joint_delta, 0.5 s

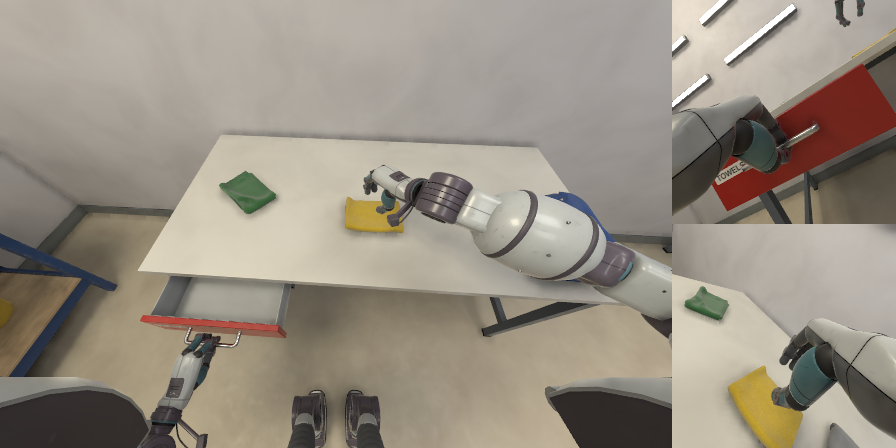R joints 54 57 -57 131 22 -57 51, 603 -118 981, 28 13 -95, 87 38 31, 45, tips 21 25 153, 30 90 155, 6 91 155. L joints 31 71 -110 110 -86 -89 143, 251 380 708, 70 -5 -71, -71 4 -70, 0, tips 21 -52 151, 29 -65 154, 5 -61 152. Torso joints 525. Base. Head 0 55. Camera 154 0 1489, 57 0 -82, 0 -100 0

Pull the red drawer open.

R500501500500500500500499t500500500i500500500m500501499 L467497470494472445500500t505470486i500524488m501505497 B500500500
